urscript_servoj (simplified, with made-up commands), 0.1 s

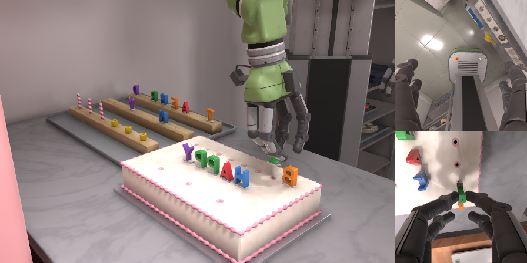R joints 12 45 7 51 147 127 -6, 660 -266 133, 4 20 -98, -67 73 12, 5, tips 18 -9 146, 18 12 148, -18 19 147, -18 -19 147. L joints -20 -45 86 71 120 148 -130, 379 86 159, 0 0 -100, 0 -100 0, 126, tips 18 74 147, 18 -74 147, -18 -74 147, -18 74 147. Torso joints 814. Base. Camera 1308 -376 414, -93 -5 -36, -4 100 -1
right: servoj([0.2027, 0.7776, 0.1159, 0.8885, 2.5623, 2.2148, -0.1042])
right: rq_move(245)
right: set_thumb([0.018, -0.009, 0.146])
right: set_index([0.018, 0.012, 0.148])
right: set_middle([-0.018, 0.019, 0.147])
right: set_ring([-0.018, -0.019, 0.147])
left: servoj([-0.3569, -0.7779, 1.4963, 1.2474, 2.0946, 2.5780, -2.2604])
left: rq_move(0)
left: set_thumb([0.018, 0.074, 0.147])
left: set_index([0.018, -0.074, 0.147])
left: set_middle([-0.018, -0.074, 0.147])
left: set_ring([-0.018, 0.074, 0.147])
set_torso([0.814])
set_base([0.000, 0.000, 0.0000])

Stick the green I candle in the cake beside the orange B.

right: servoj([0.2024, 0.7790, 0.1029, 0.8840, 2.5796, 2.1850, -0.0890])
right: rq_move(255)
right: set_thumb([0.018, -0.002, 0.143])
right: set_index([0.018, 0.002, 0.144])
left: servoj([-0.3572, -0.7769, 1.4963, 1.2460, 2.0943, 2.5783, -2.2605])
set_base([0.000, 0.000, -0.0002])
